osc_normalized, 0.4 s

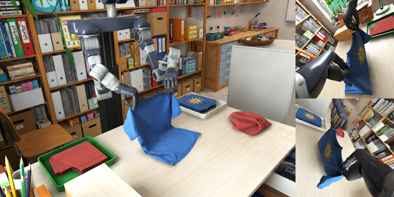R 550 -262 255, 8 11 -99, 59 80 14, 0, tips 16 35 124, 22 48 125, 6 46 125, -12 47 122, -28 49 109. L 555 -15 256, 7 -12 -99, -55 82 -14, 0, tips 16 -37 124, 22 -51 126, 5 -49 125, -12 -47 122, -27 -48 109. Base. Camera 1369 -881 717, -69 61 -38, 67 74 -5

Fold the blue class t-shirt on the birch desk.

[-0.195, 0.003, -0.266, 0.000, 0.000, 0.000, 0.99, 0.000, 0.000, 0.000, 0.000, 0.000, 0.000, 0.000, 0.000, 0.000, 0.000, 0.000, 0.000, 0.000, 0.000, 0.000, -0.191, 0.008, -0.268, 0.000, 0.000, 0.000, 1.00, 0.000, 0.000, 0.000, 0.000, 0.000, 0.000, 0.000, 0.000, 0.000, 0.000, 0.000, 0.000, 0.000, 0.000, 0.000, 0.000, 0.000, 0.000]
